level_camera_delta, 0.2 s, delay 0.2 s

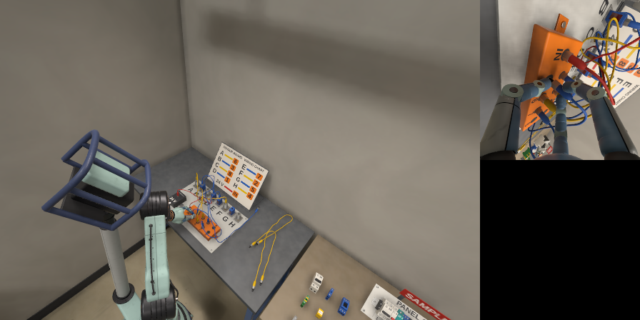R -213 1127 814, 60 61 52, 51 -79 34, 20, tips 0 -25 147, 11 7 146, -13 10 147. Base. Camera 1191, 5 64 77, 100 -7 0

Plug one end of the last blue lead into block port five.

R500502500500500500485i492498496m508496497 B500500500
